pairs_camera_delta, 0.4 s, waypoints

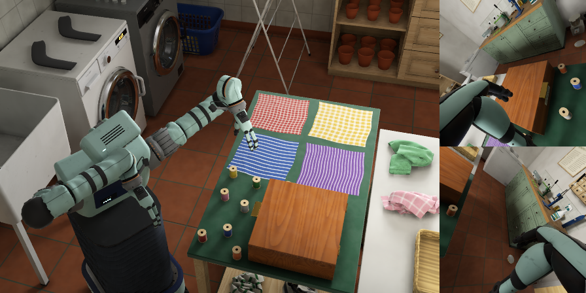R -227 220 1633, 5 72 69, 59 54 -60, 81, tips 13 -10 103, 18 89 104, 3 90 105. L 88 -21 1812, 5 72 69, -59 -54 60, 81, tips 13 10 103, 18 -89 104, 3 -90 105. Base. Camera 1550, -5 -72 -69

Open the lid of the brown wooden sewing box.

R: position x=-1 y=+0 z=-1 | L: position x=-1 y=+0 z=-1 | base forward=+62 left=+55 turn_left=-10.8
